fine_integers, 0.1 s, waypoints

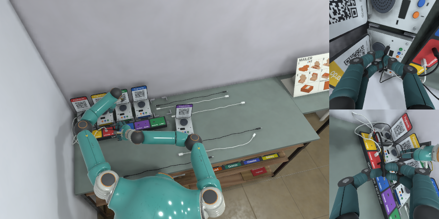R 447 328 187, 45 71 -55, 77 1 64, 5, tips 0 -13 129, 12 10 130, -12 10 130. L 629 455 128, 12 44 -89, -84 -43 -32, 0, tips 0 4 144, 12 -9 146, -12 0 145. Base. Camera -235 -91 1388, 59 11 -80, 16 -99 -1
44685,32819,18691,-16000,-21899,-14642,536,0,-1254,12890,1152,970,12989,-1151,1013,13034,62948,45524,12793,-23247,13377,1634,0,0,440,14434,1151,-858,14646,-1152,25,14469,0,0,0

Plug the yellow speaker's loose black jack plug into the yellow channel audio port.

44676,32869,18711,-16053,-21902,-14507,0,0,-761,12651,1151,500,12717,-1151,614,12831,62975,45506,12672,-23310,13331,1535,0,0,-1340,13439,1151,741,13938,-1152,1187,13804,-42,-50,5
